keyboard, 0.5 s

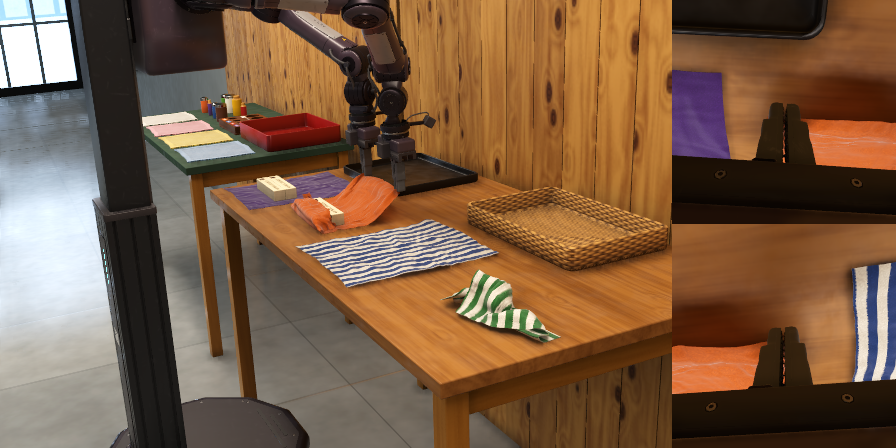R 121 509 1869, 4 100 1, 37 0 -93, 2. L 49 511 2046, 3 100 2, 37 0 -93, 2. Base. Camera 588, -2 30 95, 100 6 0

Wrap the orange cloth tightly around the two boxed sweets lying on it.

R> a39 r50 s16 i2 l4 L> a38 r49 s15 i2 l4 z2
